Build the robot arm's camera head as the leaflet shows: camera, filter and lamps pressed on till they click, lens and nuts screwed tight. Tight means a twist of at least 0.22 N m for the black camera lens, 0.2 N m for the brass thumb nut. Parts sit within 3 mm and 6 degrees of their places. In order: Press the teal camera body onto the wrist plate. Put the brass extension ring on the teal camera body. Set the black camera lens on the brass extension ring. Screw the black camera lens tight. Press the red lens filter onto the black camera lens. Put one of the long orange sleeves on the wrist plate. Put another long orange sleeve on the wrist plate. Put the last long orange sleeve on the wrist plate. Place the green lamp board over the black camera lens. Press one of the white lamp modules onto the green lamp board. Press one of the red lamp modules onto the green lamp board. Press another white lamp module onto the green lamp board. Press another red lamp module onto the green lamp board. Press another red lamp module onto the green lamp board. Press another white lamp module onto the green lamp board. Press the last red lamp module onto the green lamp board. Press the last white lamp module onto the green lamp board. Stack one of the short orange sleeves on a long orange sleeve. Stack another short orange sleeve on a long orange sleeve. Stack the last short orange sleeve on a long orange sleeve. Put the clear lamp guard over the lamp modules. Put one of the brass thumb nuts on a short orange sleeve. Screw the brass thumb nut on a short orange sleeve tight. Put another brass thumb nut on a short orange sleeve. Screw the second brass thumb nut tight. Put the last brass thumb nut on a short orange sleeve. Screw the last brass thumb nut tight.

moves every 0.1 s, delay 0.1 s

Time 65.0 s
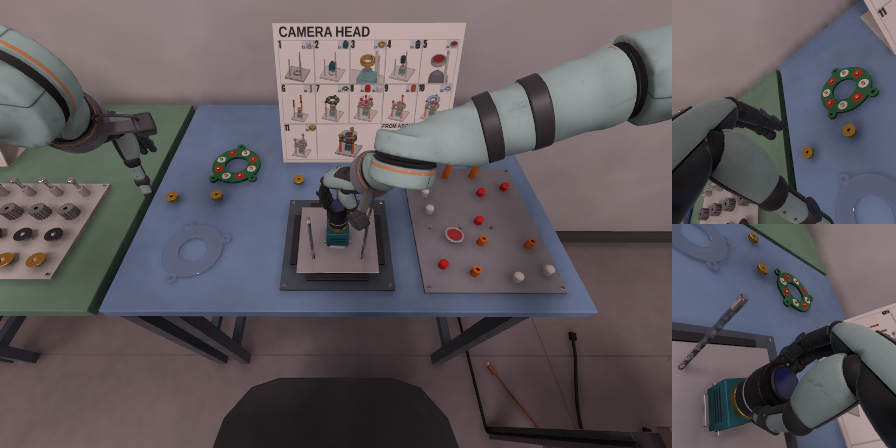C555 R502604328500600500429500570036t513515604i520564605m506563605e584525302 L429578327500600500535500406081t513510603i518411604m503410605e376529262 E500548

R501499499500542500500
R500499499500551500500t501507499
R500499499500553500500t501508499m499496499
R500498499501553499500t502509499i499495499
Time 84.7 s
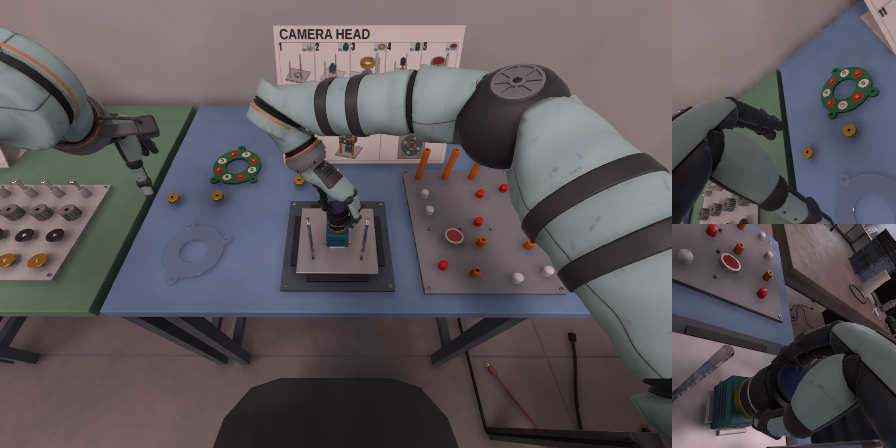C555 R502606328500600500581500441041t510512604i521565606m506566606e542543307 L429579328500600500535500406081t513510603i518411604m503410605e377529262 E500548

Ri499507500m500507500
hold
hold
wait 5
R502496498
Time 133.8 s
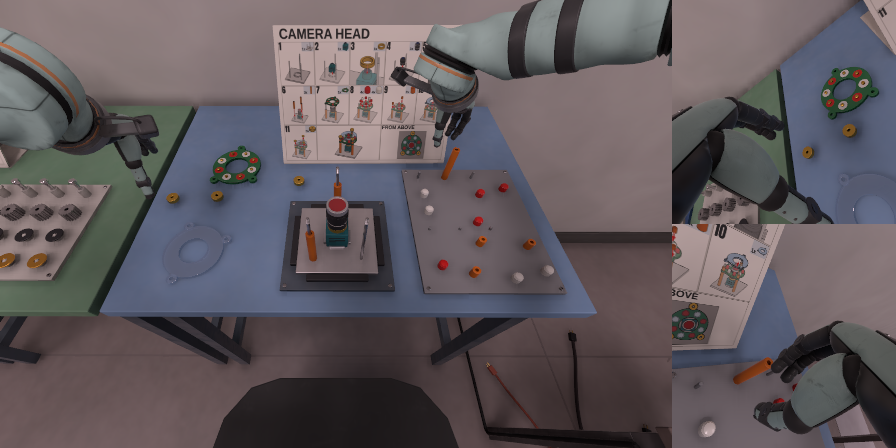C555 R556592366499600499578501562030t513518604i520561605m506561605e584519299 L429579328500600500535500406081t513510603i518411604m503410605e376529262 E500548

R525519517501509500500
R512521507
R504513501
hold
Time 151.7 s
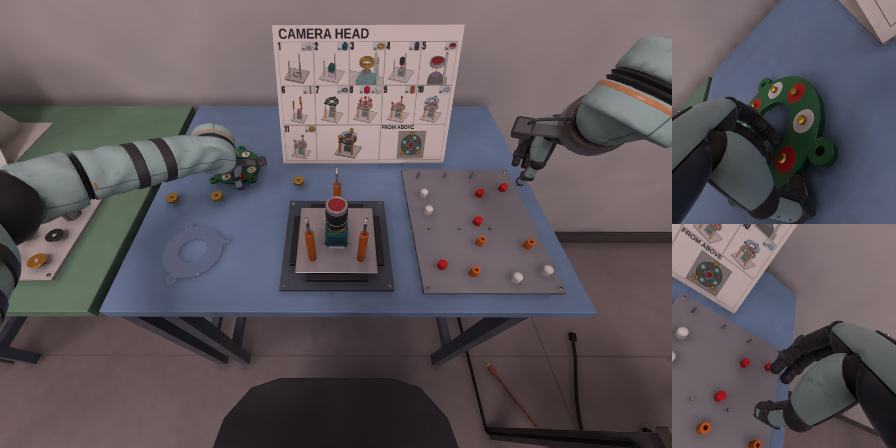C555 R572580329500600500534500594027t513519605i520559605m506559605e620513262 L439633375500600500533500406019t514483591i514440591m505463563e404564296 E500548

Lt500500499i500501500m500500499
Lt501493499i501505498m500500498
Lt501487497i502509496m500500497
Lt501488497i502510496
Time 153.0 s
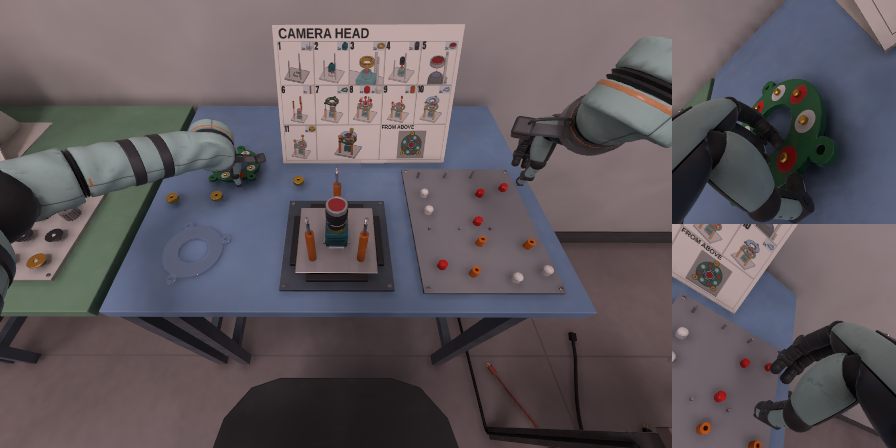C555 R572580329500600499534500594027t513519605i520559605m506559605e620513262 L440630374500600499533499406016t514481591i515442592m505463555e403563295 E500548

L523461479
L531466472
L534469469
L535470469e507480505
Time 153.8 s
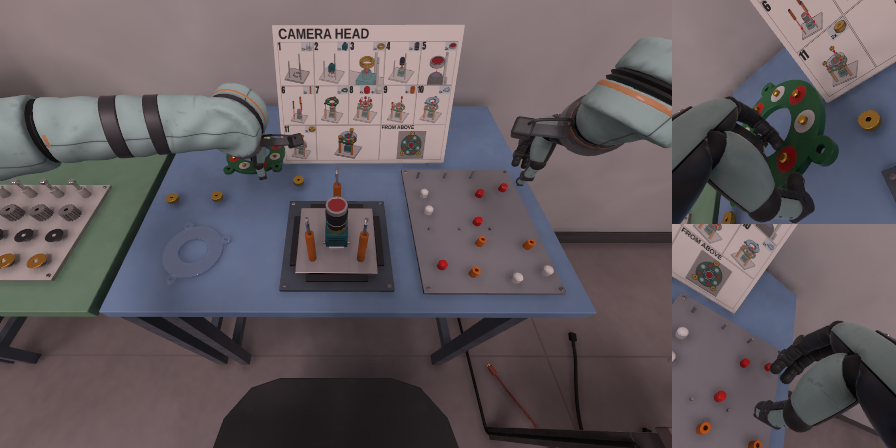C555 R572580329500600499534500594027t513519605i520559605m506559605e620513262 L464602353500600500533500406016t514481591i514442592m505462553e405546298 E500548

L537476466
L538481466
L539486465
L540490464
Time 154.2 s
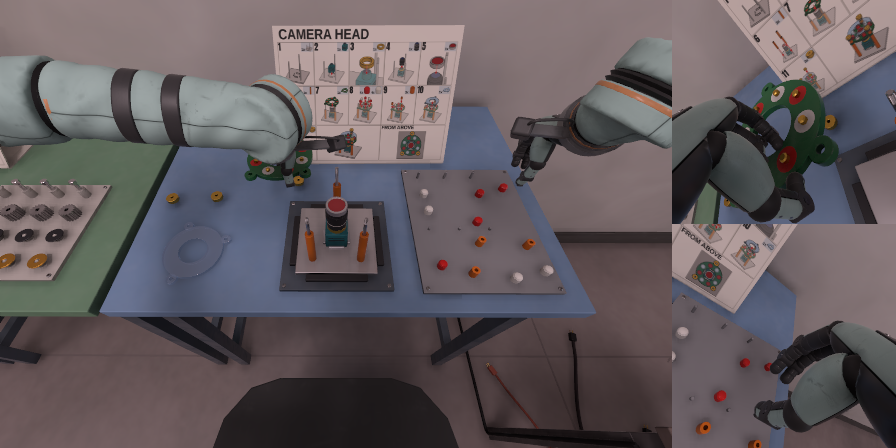C555 R572580329500600499534500594027t513519605i520559605m506559605e620513262 L480593339501600500532500405016t514481591i514442592m505462553e415537302 E500548

L541494463500501500500
L539497464
L531497471
L522497478
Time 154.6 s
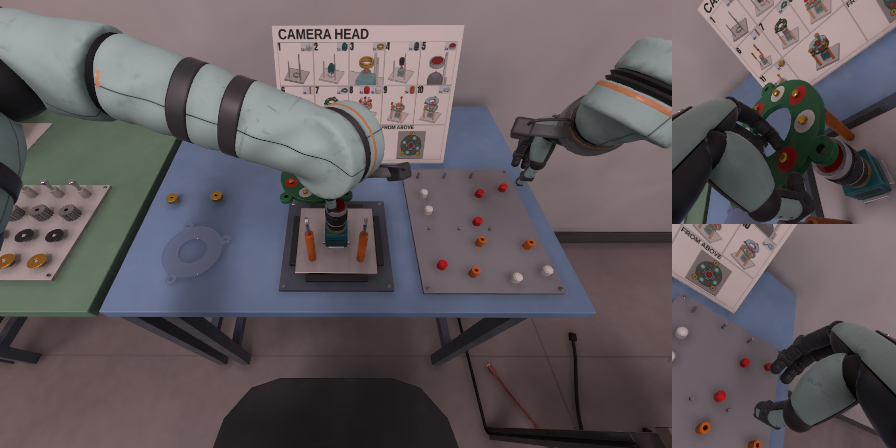C555 R572580329500600499534500594027t513519605i520559605m506559605e620513262 L498591324500600500532500405016t514481591i514442592m505462553e433528305 E500548

L511498488
L502498496
hold
hold
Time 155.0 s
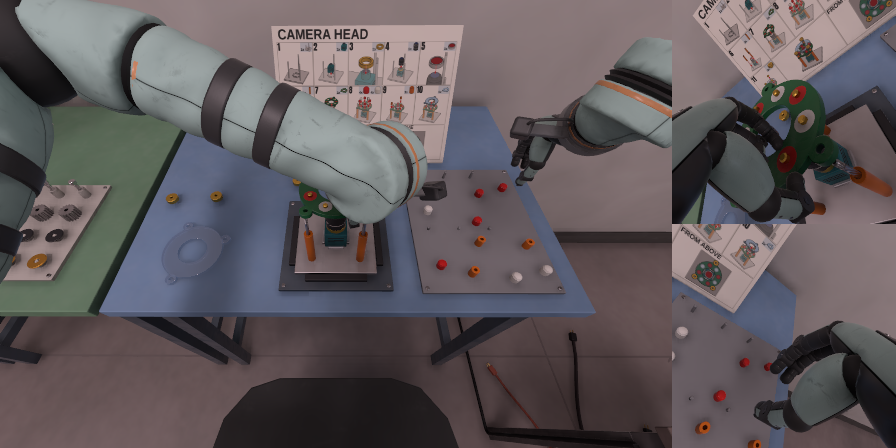C555 R572580329500600500534500594027t513519605i520559605m506559605e619513263 L504591318500600500532500405016t514481591i514442592m505462553e441525305 E500548

hold
hold
hold
hold
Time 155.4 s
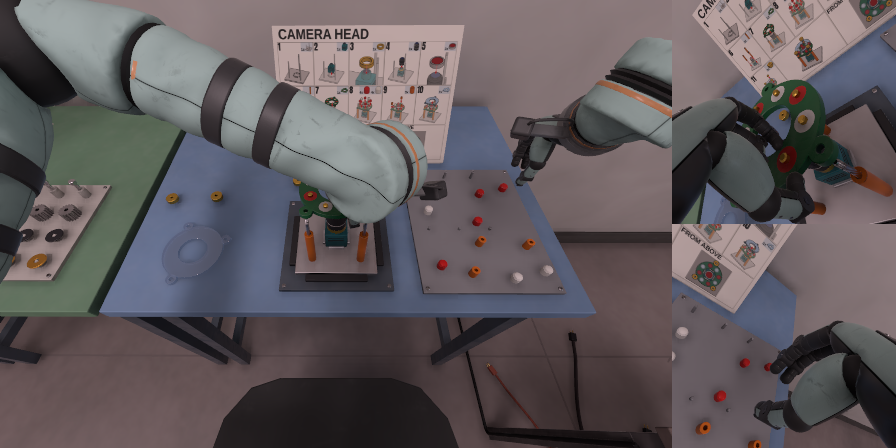C555 R572580329500600500534500594027t513519605i520559605m506559605e620513262 L504591318501600500532500405016t514481591i514442592m505462553e441525305 E500548

hold
L498502498503502502500e501506502
L498505497505504503500
L499505497505503502500
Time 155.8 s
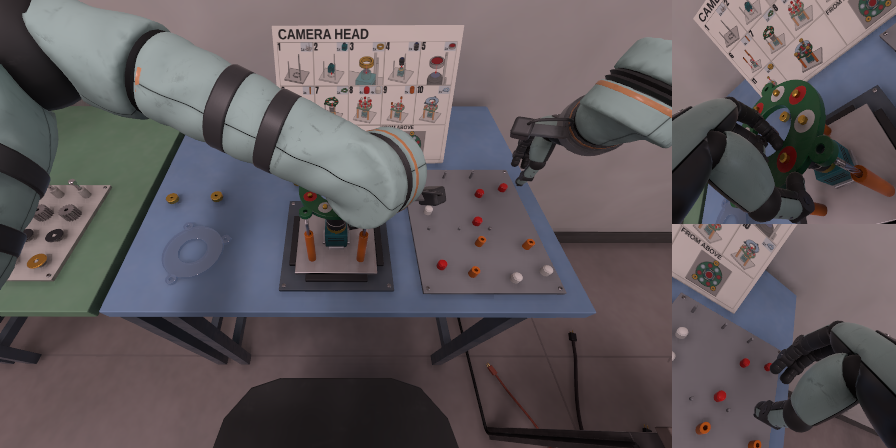C555 R572580329500600499534500594027t513519605i520559605m506559605e620513262 L504592318499600502530502404016t514481591i514442592m505462553e441526305 E500548

L499505498
L499505499
L499505499501500500500
hold
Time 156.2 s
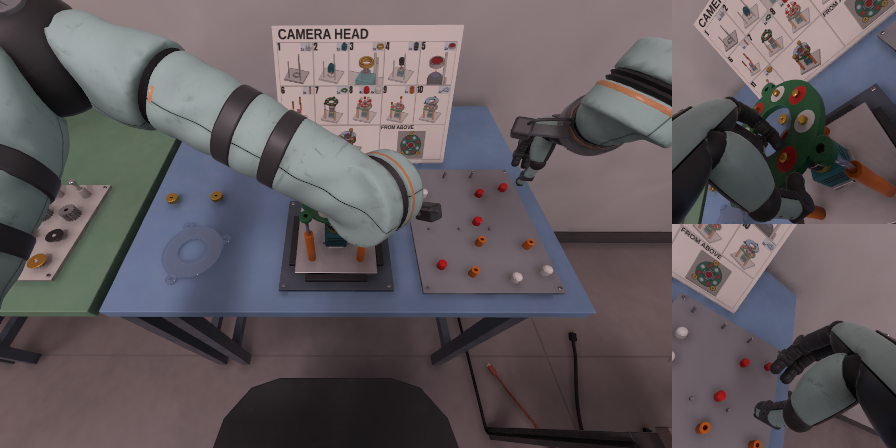C555 R572580329500600500534500594027t513519605i520559605m506559605e620513262 L504595318498600505528506404016t514481591i514442592m505462553e442528306 E500548

hold
hold
L499500498
L499502498
L499503499
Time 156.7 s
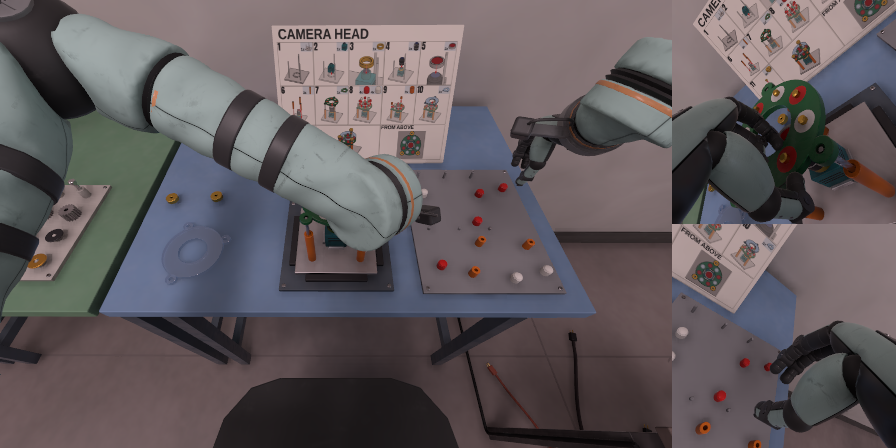C555 R572580329500600500534500594027t513519605i520559605m506559605e620513262 L504596318498600506528506404016t514481591i514442592m505462553e443529306 E500548

L499502499
L499500499
L499499500
L499499499
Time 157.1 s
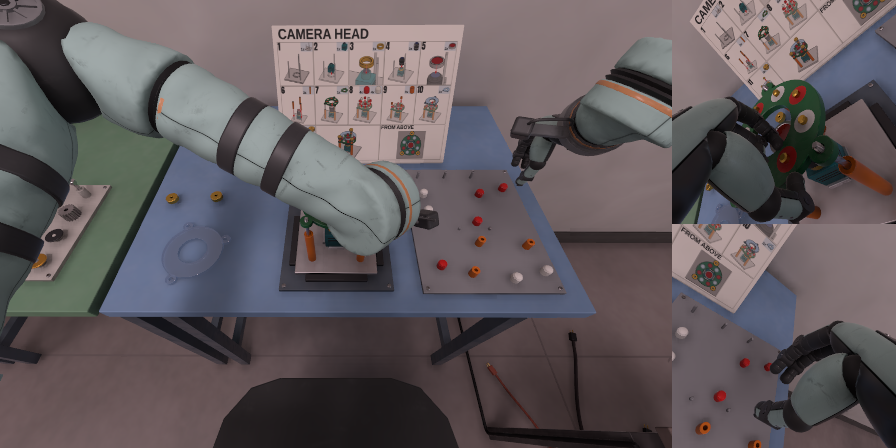C555 R572580329500600499534500594027t513519605i520559605m506559605e620513262 L504598318498600506528506404016t514481591i514442592m505462553e443530306 E500548

hold
L499498498
L499499498t499489496i503514492
L499499498
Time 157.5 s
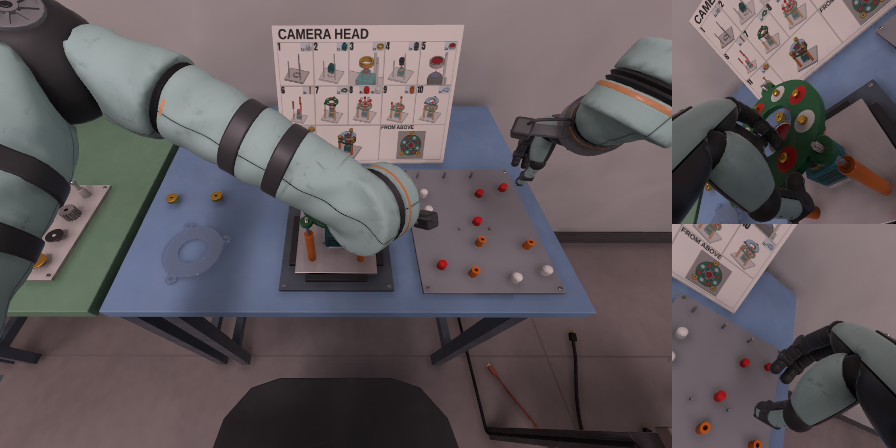C555 R572580329500600500534500594027t513519605i520559605m506559605e620513262 L504598318498600506528506404016t514481591i514442592m505462553e443530306 E500548

L500499498
hold
L501498499
hold
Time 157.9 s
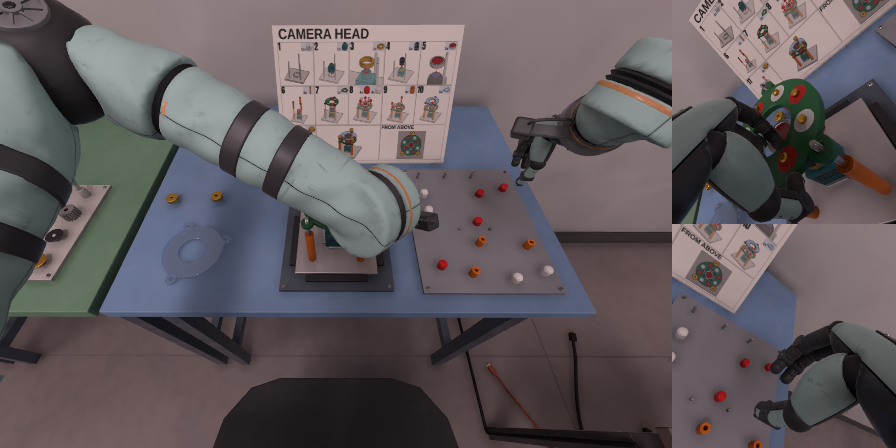C555 R572580329500600499534500594027t513519605i520559605m506559605e620513262 L504599318498600506528506404016t514481591i515442592m505462553e444530306 E500548

L500498499
L499498499
hold
hold
hold
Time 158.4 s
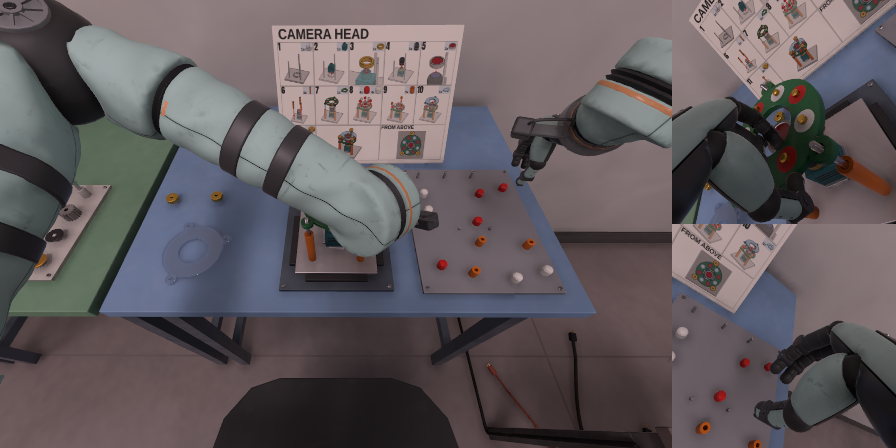C555 R572580329500600500534500594027t513519605i520559605m506559605e620513262 L504599318498600506528506404016t514481591i515442592m505462553e444530306 E500548

L499498498
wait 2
L500501499
L500503499
L499504498
L499505498500501500500t500492498i502510495
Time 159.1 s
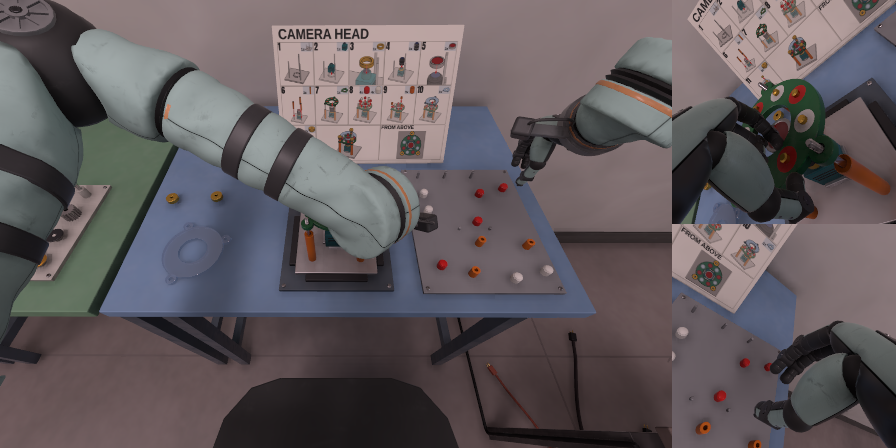C555 R572580329500600500534500594027t513519605i520559605m506559605e620513262 L504600318498600506528506404016t514481591i514442592m505462553e444531306 E500548

Lt500497499i501504498
Lt500501500i500499500
Lt500502500
Lt499503500i499498500
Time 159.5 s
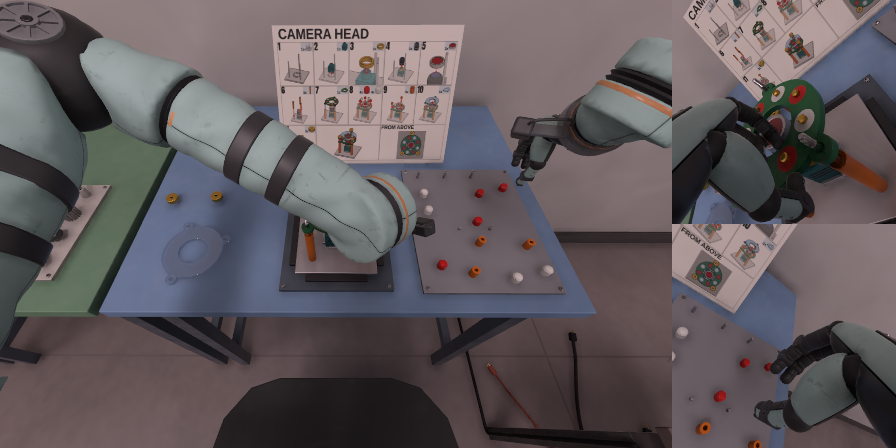C555 R572580329500600499534500594027t513519605i520559605m506559605e620513262 L504602318498600506528506404017t514481591i515441592m505462553e444532307 E500548

L499499499t499506500i499494500m500501503
Lt499504500i499493500m500501506
Lm500502506
Li499496500m500500505
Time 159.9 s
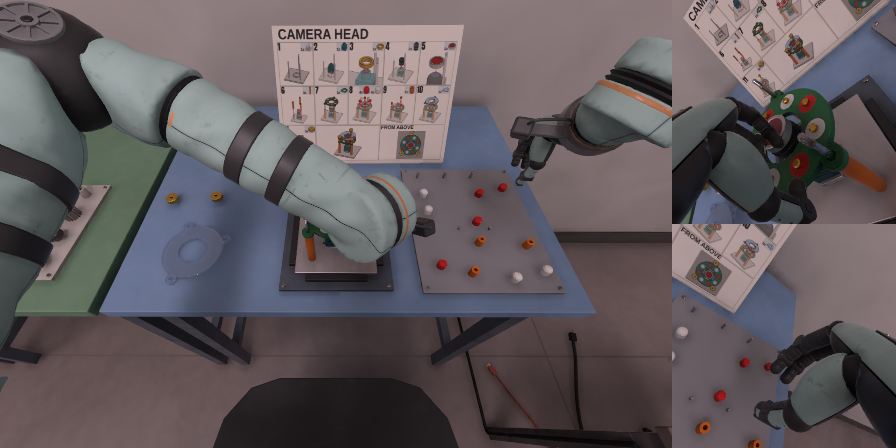C555 R572580329500600500534500594027t513519605i520559605m506559605e620513263 L504602318497600506527506404023t513486591i514438592m505463556e444533307 E500548

Li499496500m500500504
Li499496499
Li499495500
Li499495500
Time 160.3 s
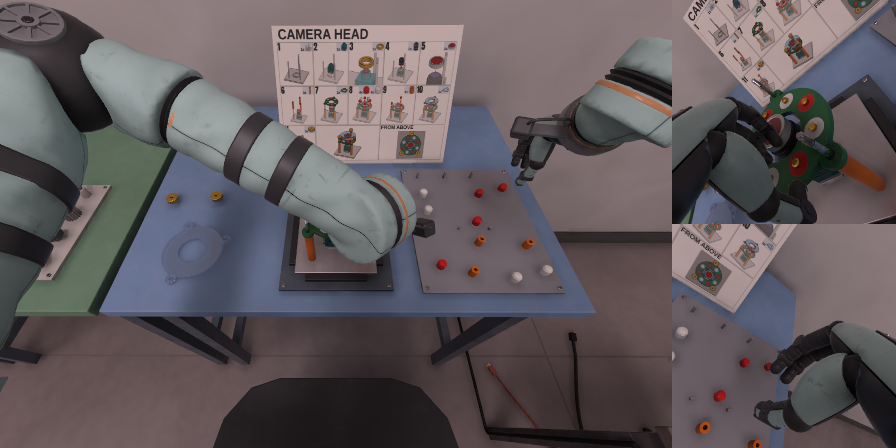C555 R572580329500600500534500594027t513519605i520559605m506559605e620513263 L504602318497600506527506404023t513487591i514437591m505464561e444533307 E500548

Lm500500501
hold
hold
R497494503 L499486499
R493494508500501500500 L495475500
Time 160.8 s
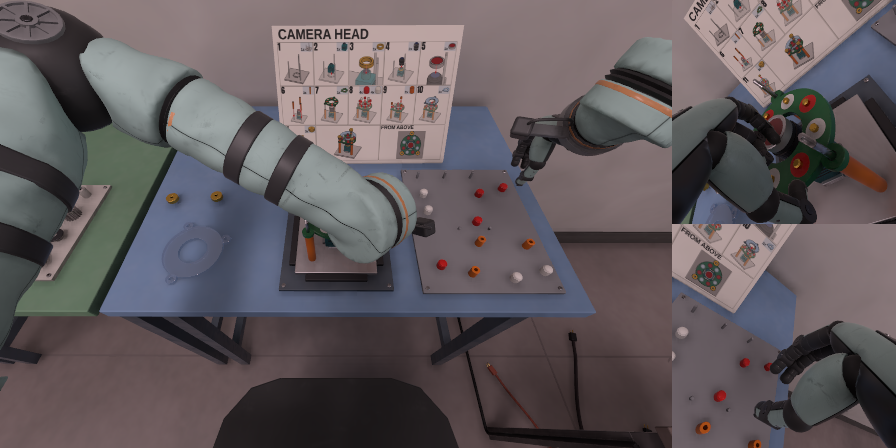C555 R572580329500600500534500594027t513519605i520559605m506559605e620513263 L504602318497600506527506404025t513487591i513434591m505464563e444532307 E500548

R487511516500504500500 L478475502500499500500i500501500e473486496
R483531524501506500500t500499500i500502500m500502500 L459479505499498499500i500502500
R480539528501507500500 L449485507
R479541528501507500500i500501500 L446489507498498500500
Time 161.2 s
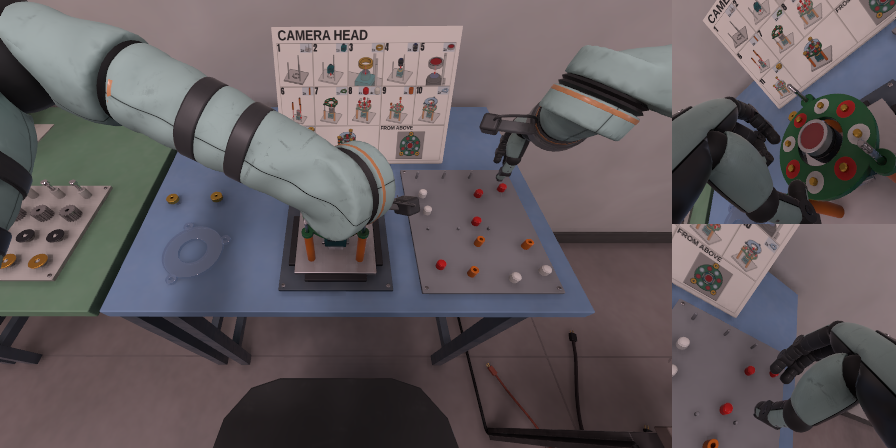C555 R567586337500600499539500592028t513519605i520559605m506559605e612512274 L495592319498600506528506404026t513487591i513433591m505464563e432527305 E500548

R480541528501507500500 L447489507
R481540527501507501500 L447489506499498500500e442508477
R482540527501506501500 L447489505499498500500e444511472
R482539527502506500500 L447490506499498500500
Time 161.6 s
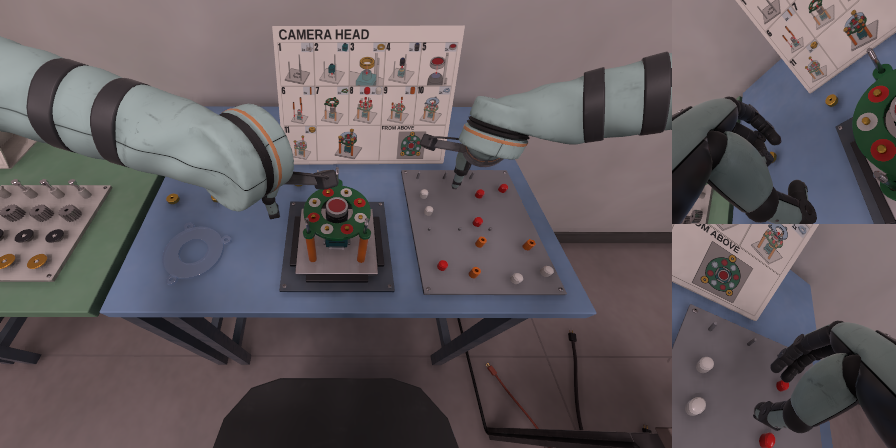C555 R559604349500600499549501587030t513518605i520560605m506561605e600521291 L472587322499600504531504405025t513487591i513434591m505464563e407527296 E500548

R484533522502506500500 L447490507499498500500
R488524516501504500500 L447489506498498500500
R494512508 L447489506499498500500
L450489506499498500500
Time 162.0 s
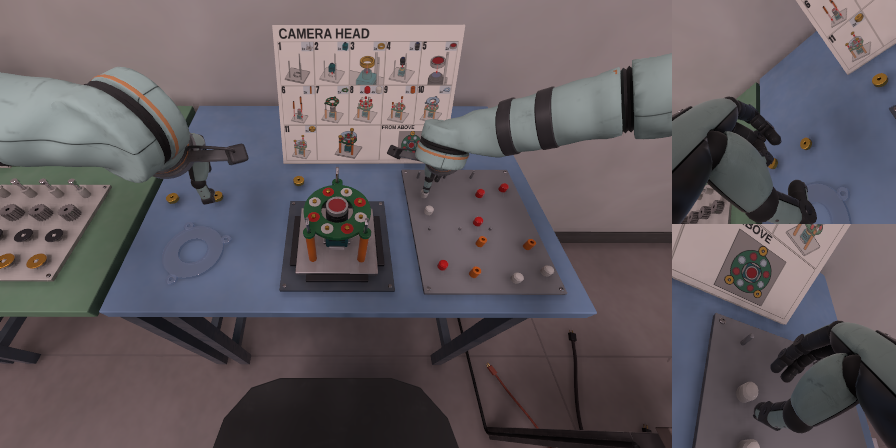C555 R553619359500600499556500583030t513518605i520560605m506561605e589532302 L449583325500600501533501406025t513487591i513434591m505464563e386529278 E500548

L459491504
L470493503500499500500
L485496502500499500500
L496498501
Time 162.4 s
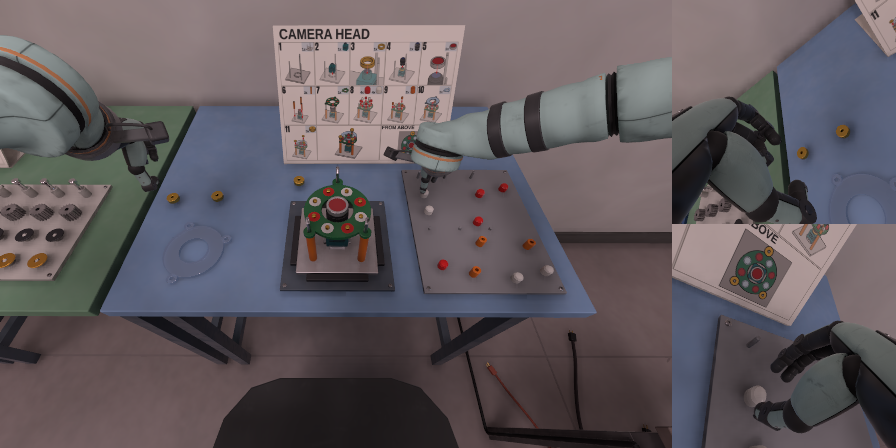C555 R552620360500600500556500583030t513518605i520560605m506561605e588533303 L430580327501600500535500406025t513487591i513434591m505464563e377529263 E500548

hold
hold
hold
hold
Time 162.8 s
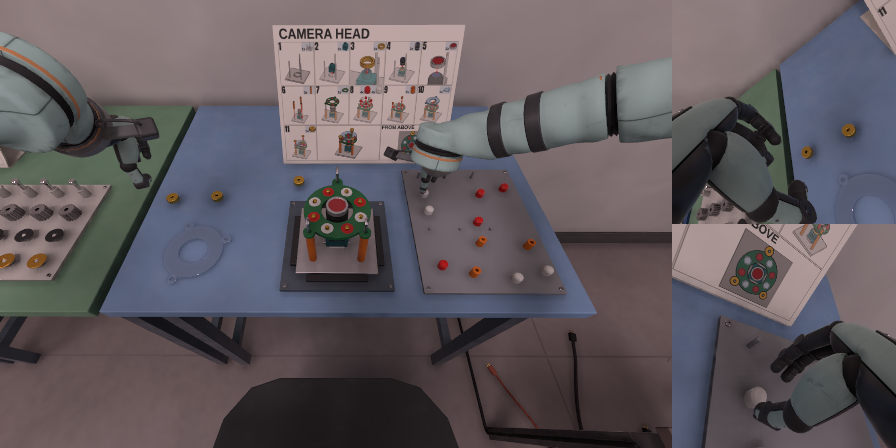C555 R552620360500600500556500583030t513518605i520560605m506561605e588533302 L429580328501600500535500406025t513487591i513434591m505464563e376529262 E500548

R501498499 L502498498
hold
hold
hold
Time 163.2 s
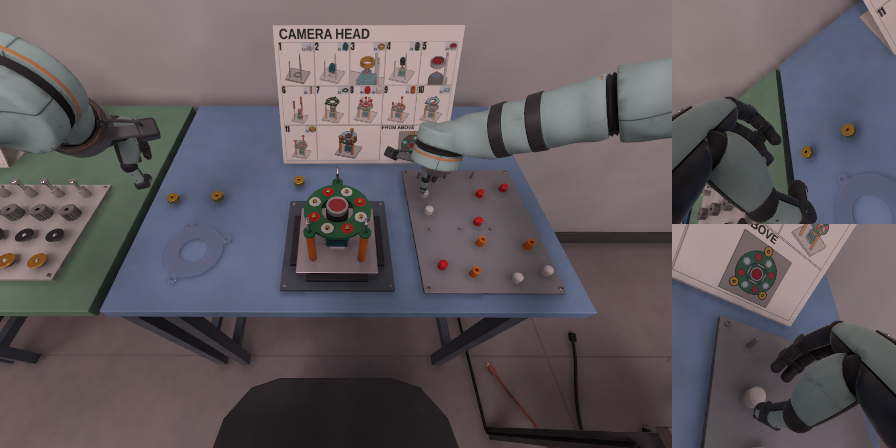C555 R552620360500600500556500583030t513518605i520560605m506561605e588533302 L429580328500600500535500406025t513487591i513434591m505464563e376529262 E500548

R502506500500501500500
R502513500
R501514500
R501512499
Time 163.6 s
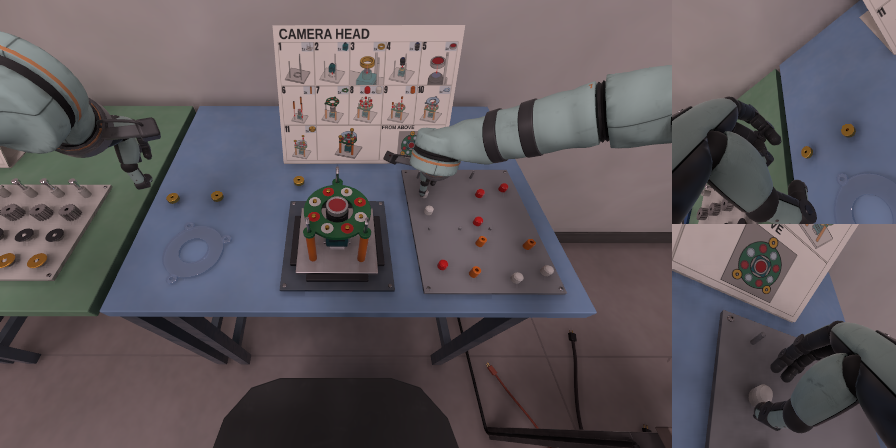C555 R553624361500600500556500583030t513518605i520560605m506561605e587535303 L430580328500600500535500406025t513487591i513434591m505464563e376529262 E500548

R501506498
R500501498
hold
hold
Rt500504500i500497500m500498500
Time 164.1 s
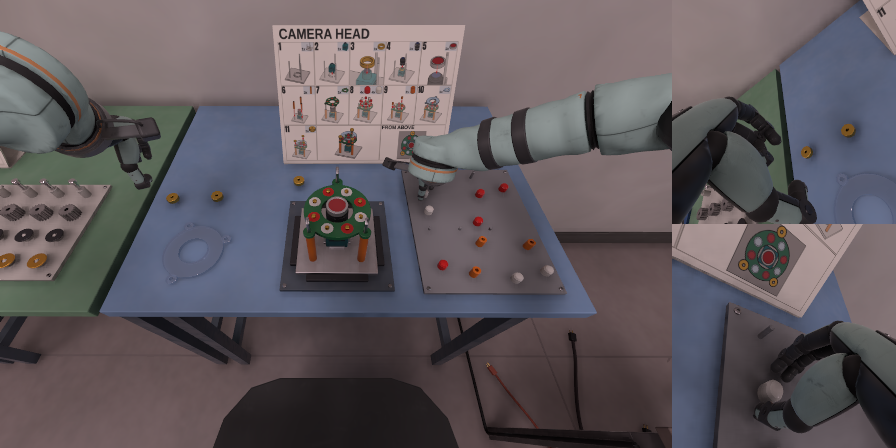C555 R553626361500600500556500583030t513518605i520560605m506561605e587538304 L429580328500600500535500406025t513487591i513434591m505464563e376529262 E500548

Rt500506500i500495500m500496500
Ri500495500m500496500
Rt500505500i500495500m500496500
Rt500504500i500495500m500496500
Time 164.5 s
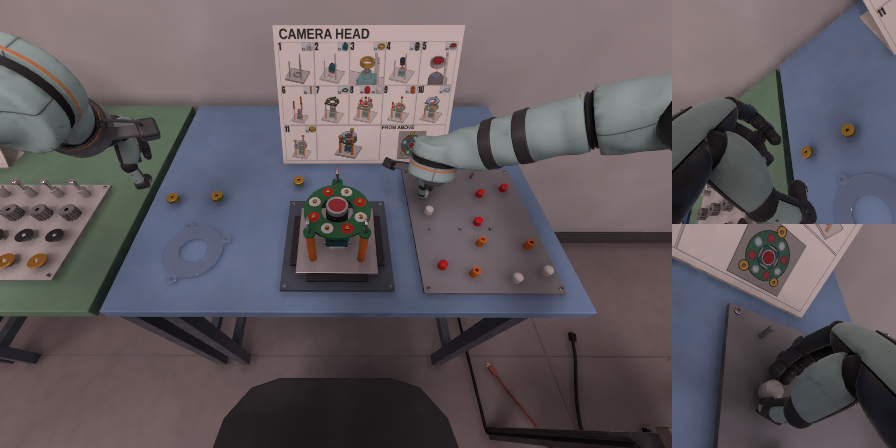C555 R553626360500600500556500583021t513524605i520556605m506557605e587538304 L429580328500600500535500406025t513487591i513434591m505464563e376529262 E500548

Rt500505500i500495500m500496500
Rt500505500i500494500m500495500
Rt500500499i500498500m500495500
Rt500502499i500498499m499500500
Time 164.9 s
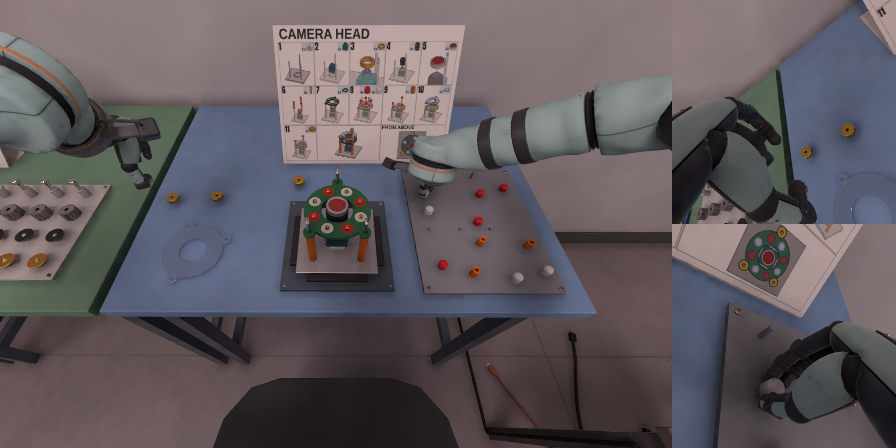C555 R553626361500600500556500583013t513527605i520551606m506553605e587538304 L429580328500600500535500406025t513487591i513434591m505464563e376529262 E500548

Rt501507498i499497499m499499499
Rt501512497i499495499m500498499
Rt501513496i499494498m500496498
hold
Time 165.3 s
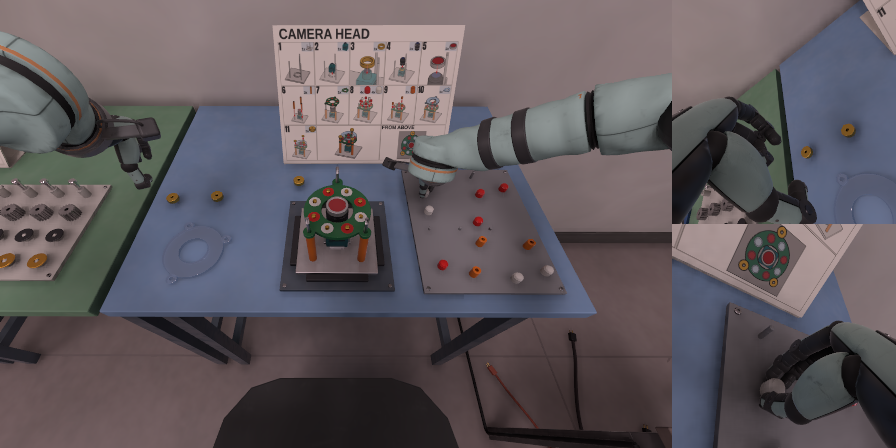C555 R553626361500600500556500583011t513528604i520551606m505553605e587538304 L429580328500600500535500406025t513487591i513434591m505464563e376529262 E500548

Rt501511497m500495498
hold
hold
R501489499
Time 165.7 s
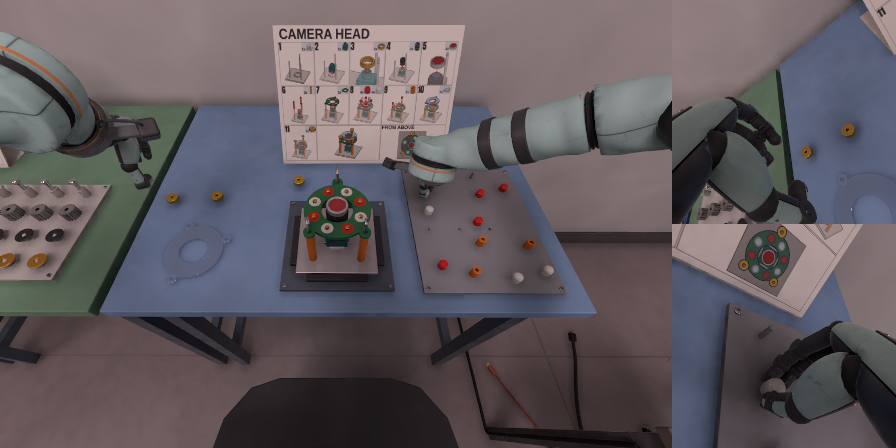C555 R553626361500600500556500583011t512529604i521550605m506553605e587538304 L429580328500600500535500406025t513487591i513434591m505464563e376529262 E500548

R500479499
R496471496500497501500
R491468491500494501500
R483472485500489500500
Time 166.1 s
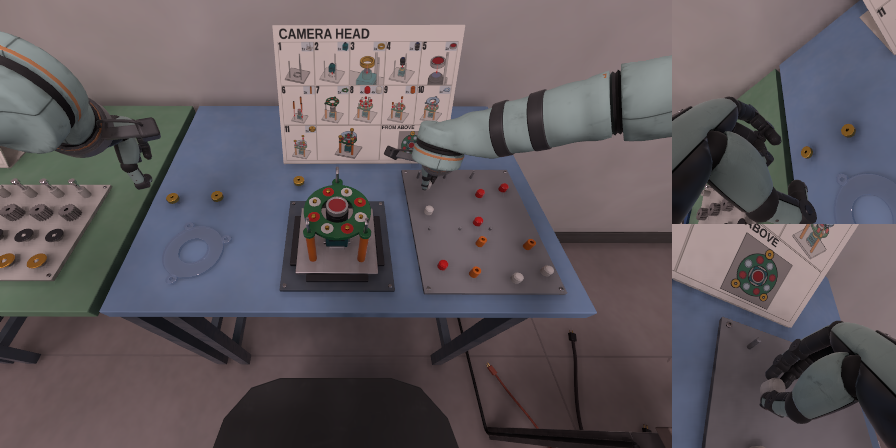C555 R551617359499600500554500584011t512529604i521550605m506553605e588533302 L429580328500600500535500406025t513487591i513434591m505464563e376529262 E500548

R476479481500484500500
R473483479500482500500
R473484478500481500500
R474484479500481500500
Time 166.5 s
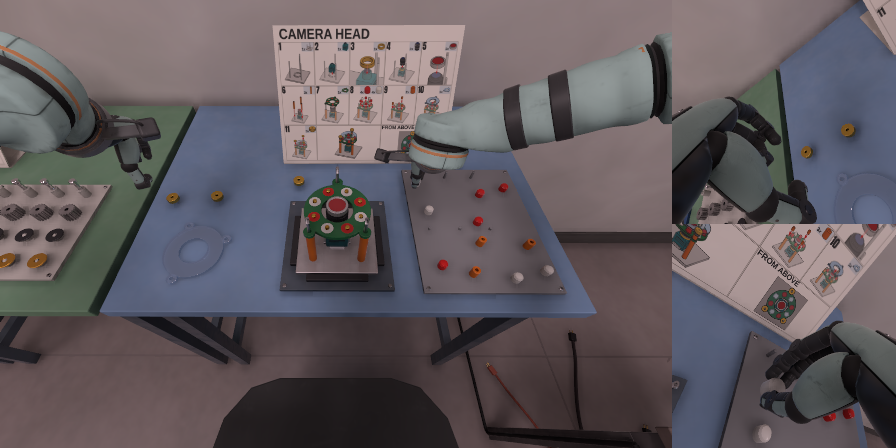C555 R541609351500600501532499595011t512529604i521550605m506553605e589525300 L429580328501600500535500406025t513487591i513434591m505464563e376529262 E500548

R473483479499482500500
R473483478499482500500
R474483478500482501500
R474483479500482501500e496487496
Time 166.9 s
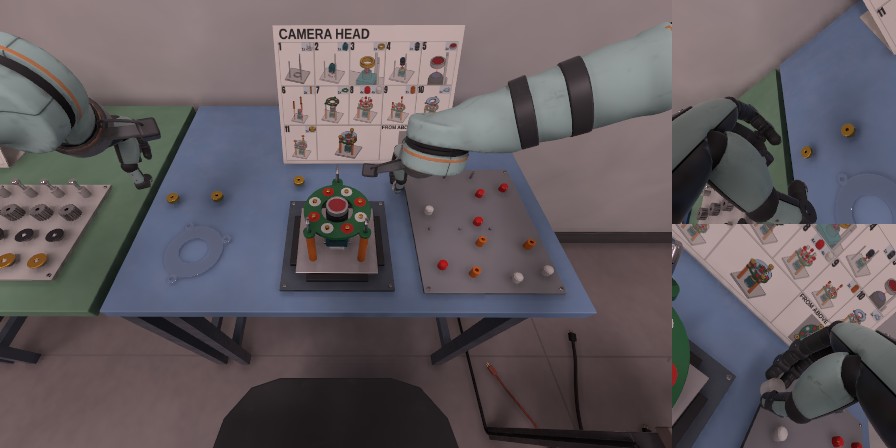C555 R529602342500600501504499600011t512529604i521550605m506553605e589520298 L429580328500600500535500406025t513487591i513434591m505464563e376529262 E500548

R474483479499482500500e494488497
R473483478499481500500e494491498
R473484478500481500500
R473484479500482501500
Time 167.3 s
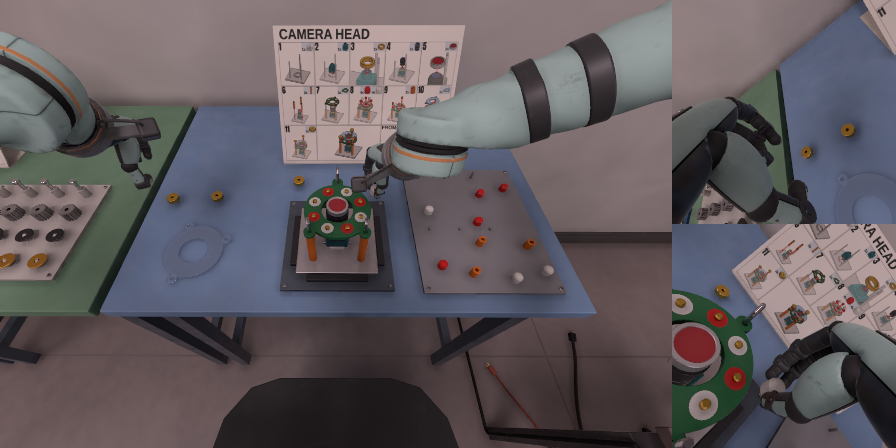C555 R517595333500600500476500597011t512529604i521550605m506553605e586514296 L430580328500600500535500406025t513487591i513434591m505464563e376529262 E500548

R474484479499482501500 L501499499
R475485479499482500500
R476488480500482500500
R478497482500483501500
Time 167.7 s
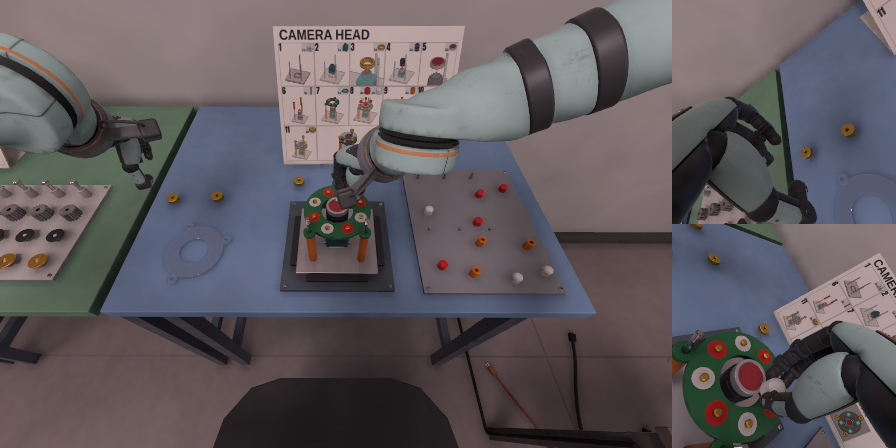C555 R505589324500600500450500587011t512529604i521550605m506553605e583511296 L430580328500600500535500406025t513487591i513434591m505464563e376529262 E500548

R482508484500486501500
R489518489500492501500
R495522495
R499514498t503511497i498493498
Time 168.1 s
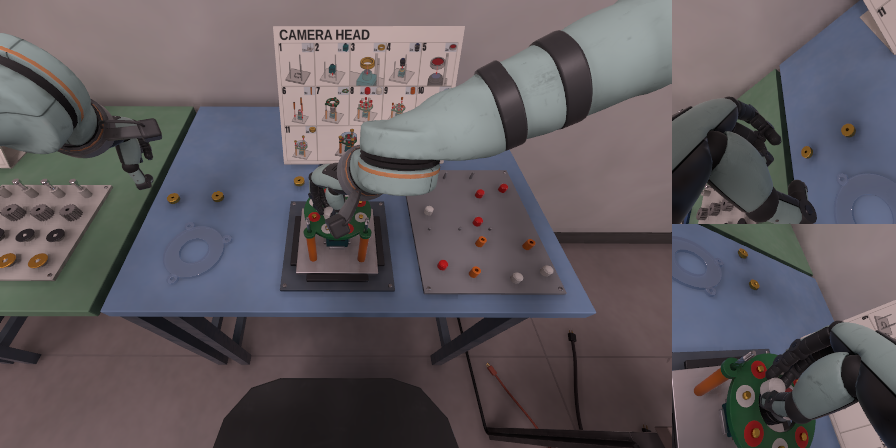C555 R498594318500600500436500577011t512529604i521550605m506553605e579513299 L430580328501600500535500406025t513487591i513434591m505464563e377529263 E500548

hold
R501499498
R501499498500500500500
hold
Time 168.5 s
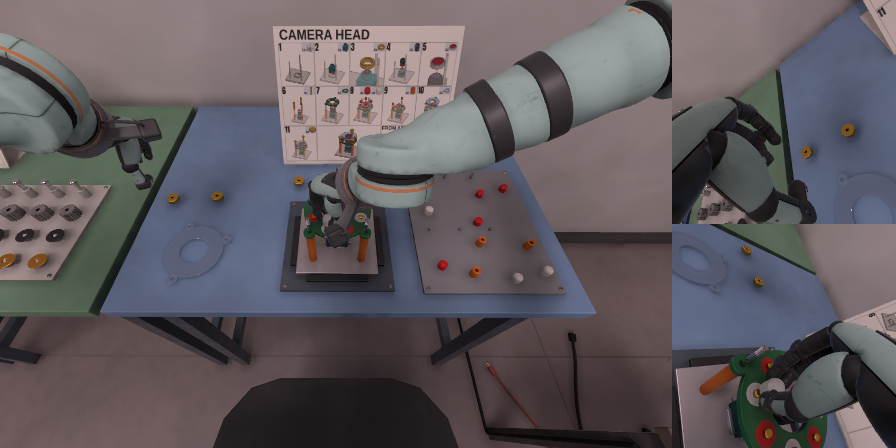C555 R497597318499600500436500577011t514528605i520551606m506553605e578516300 L430580328501600500535500406025t513487591i513434591m505464563e376529262 E500548

R500500498
R500503496499500499500
R500505496
R500504498t501511496
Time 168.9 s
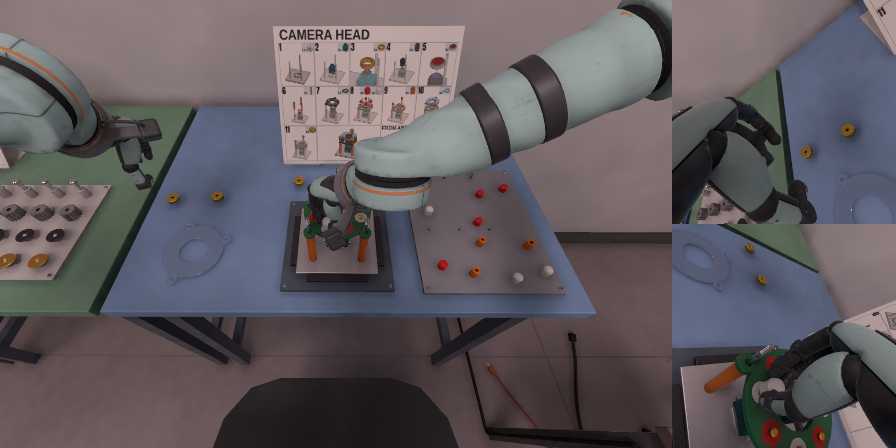C555 R497598317501600499436501577011t514528605i520551606m506552605e577516301 L430580328501600500535500406025t513487591i513434591m505464563e376529262 E500548

R501502499
hold
hold
hold
hold
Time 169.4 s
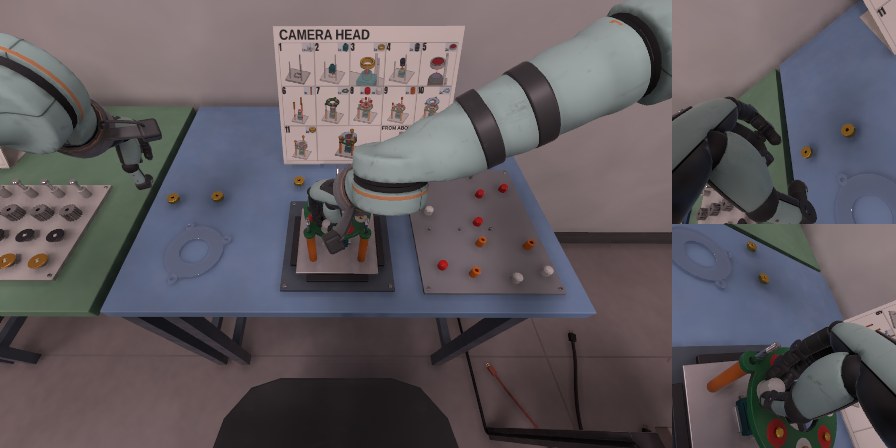C555 R497599317501600499436501577011t513528604i520551606m506553605e577517301 L430580328501600500535500406025t513487591i513434591m505464563e377529262 E500548

hold
R502499499
hold
Rt500510497
hold
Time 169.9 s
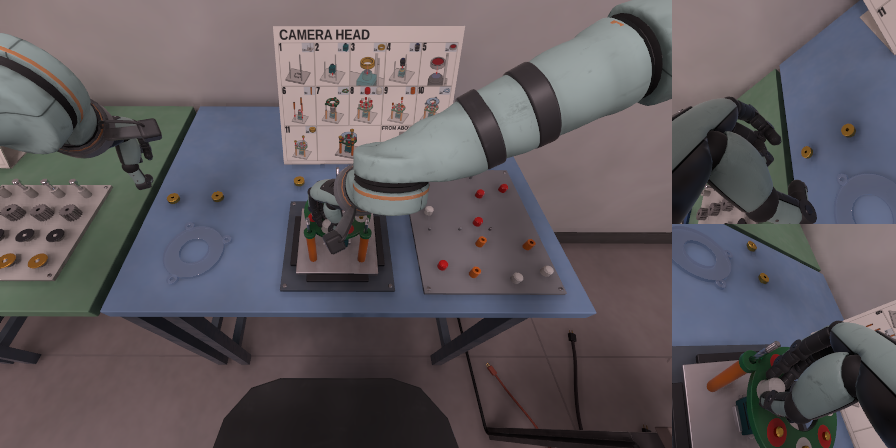C555 R497599317501600499436501577011t513528604i520551606m506553605e577518301 L430580328501600500535500406025t513487591i513434591m505464563e377529262 E500548

hold
R501500499
R501501499
R501502499
